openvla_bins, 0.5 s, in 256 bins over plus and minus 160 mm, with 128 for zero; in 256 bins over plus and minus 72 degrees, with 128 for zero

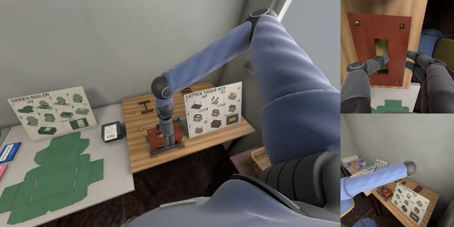R -23 148 746, 0 66 75, 32 71 -63, 41, tips 0 -32 176, 15 31 178, -15 31 178. Base. Head -19 48. Camera 1587, 0 -67 -75

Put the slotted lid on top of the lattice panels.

128 128 131 128 128 128 44 128 128 128 128 128 128 128 128 128 128 128 128 128 128
